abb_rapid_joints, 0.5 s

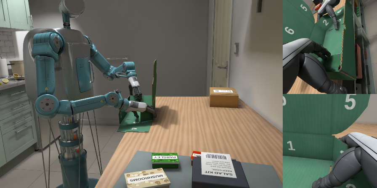R joints 9 30 -31 107 10 -34 69, 487 -125 875, 29 61 -73, 96 -23 18, 83, tips 16 -2 124, 21 95 125, 4 96 125. L joints 30 37 -43 119 49 -69 -3, 400 100 913, 1 -2 -100, -54 84 -2, 86, tips 15 3 124, 21 -100 125, 4 -98 125. Torso joints 361. Base. Camera 585 -1217 1230, -10 97 -21, 99 10 -4
T_ROB_R: MoveAbsJ [8.9,30.5,-30.7,107.5,10.1,-34.3,68.9], vmax, fine, tool0;
T_ROB_R: g_MoveTo 83.3;
T_ROB_R: Set_thumb [15.9,-2.3,124.3];
T_ROB_R: Set_index [21.1,95.5,125.0];
T_ROB_R: Set_middle [3.9,96.4,125.4];
T_ROB_L: MoveAbsJ [30.5,37.1,-43.5,119.1,48.6,-69.0,-3.3], vmax, fine, tool0;
T_ROB_L: g_MoveTo 86.4;
T_ROB_L: Set_thumb [15.3,2.6,124.3];
T_ROB_L: Set_index [20.9,-99.5,125.1];
T_ROB_L: Set_middle [4.4,-98.1,125.0];
Set_torso [361.0];
Set_base [0.0,0.0,0.0];

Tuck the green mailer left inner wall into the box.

T_ROB_R: MoveAbsJ [8.0,29.6,-30.7,106.0,7.6,-32.7,68.2], vmax, fine, tool0;
T_ROB_R: g_MoveTo 82.4;
T_ROB_R: Set_thumb [-0.9,-1.7,122.2];
T_ROB_R: Set_index [22.0,94.6,126.0];
T_ROB_R: Set_middle [3.9,96.5,125.4];
T_ROB_L: MoveAbsJ [36.8,35.7,-45.4,111.9,56.1,-69.6,-15.1], vmax, fine, tool0;
T_ROB_L: g_MoveTo 74.0;
T_ROB_L: Set_thumb [15.2,-5.4,125.1];
T_ROB_L: Set_index [20.9,-93.7,126.1];
T_ROB_L: Set_middle [4.5,-95.6,125.0];
